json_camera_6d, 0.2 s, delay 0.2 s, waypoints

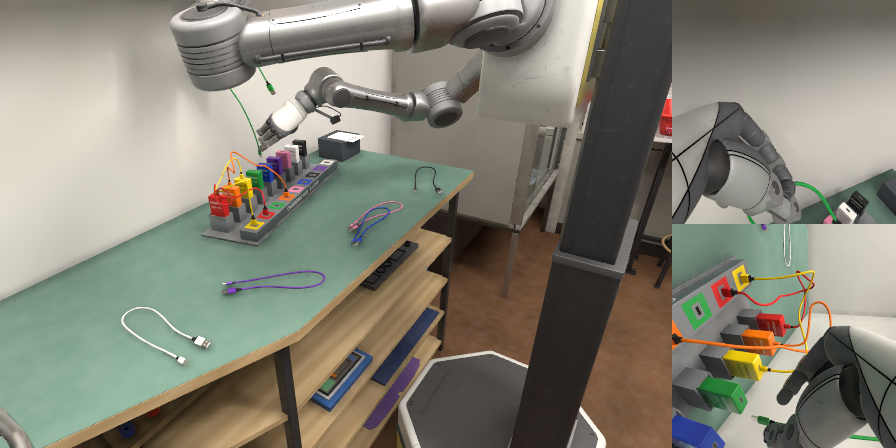R -192 -219 1203, -63 42 65, -44 50 -75, 11, tips 15 31 134, 17 70 135, 7 47 80, -11 43 71. L -243 -436 1089, 43 50 76, 73 30 -61, 0, tips 19 -47 124, 19 -58 125, 7 -48 67, -11 -47 60. Base. Camera 1373, -4 -88 -48
{"right": {"position": [-0.192, -0.219, 1.203], "rotation": [0.635, 0.762, 0.128, -0.445, 0.496, -0.746], "gripper": 0.011, "thumb": [0.015, 0.031, 0.134], "index": [0.017, 0.070, 0.135], "middle": [0.007, 0.047, 0.080], "ring": [-0.011, 0.043, 0.071]}, "left": {"position": [-0.243, -0.436, 1.089], "rotation": [0.529, -0.815, 0.239, 0.734, 0.297, -0.610], "gripper": 0.000, "thumb": [0.019, -0.047, 0.124], "index": [0.019, -0.058, 0.125], "middle": [0.007, -0.048, 0.067], "ring": [-0.011, -0.047, 0.060]}, "base": [0.000, 0.000, 0.000]}

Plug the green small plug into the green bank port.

{"right": {"position": [-0.207, -0.211, 1.218], "rotation": [0.635, 0.761, 0.130, -0.443, 0.497, -0.746], "gripper": 0.011, "thumb": [0.015, 0.032, 0.134], "index": [0.016, 0.070, 0.135], "middle": [0.007, 0.047, 0.080], "ring": [-0.011, 0.043, 0.071]}, "left": {"position": [-0.243, -0.436, 1.088], "rotation": [0.528, -0.815, 0.238, 0.734, 0.298, -0.611], "gripper": 0.001, "thumb": [0.024, -0.080, 0.101], "index": [0.026, -0.027, 0.100], "middle": [0.007, -0.048, 0.068], "ring": [-0.011, -0.047, 0.060]}, "base": [0.000, 0.000, 0.001]}
